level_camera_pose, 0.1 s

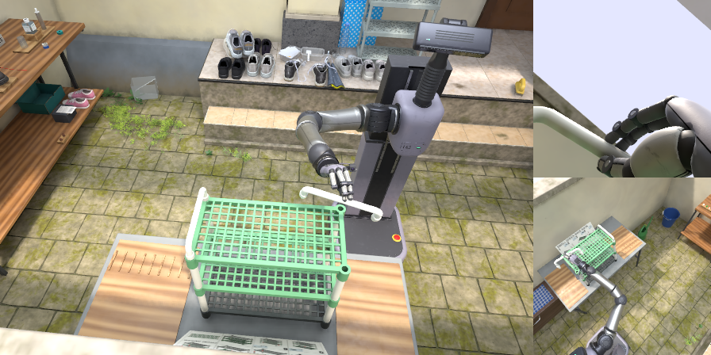R 204 684 555, 15 29 -94, 0 -95 -30, 11, tips 12 28 105, 20 51 105, 5 52 105, -8 35 48. Base. Camera 1196, 1 74 67, 100 -2 0
R551671389515529406500405470011t500500500i500500500m500500500r500500500 B500500500

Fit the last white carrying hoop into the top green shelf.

R556674385500520402501402480000t500509497i499496499m500496498r500500501
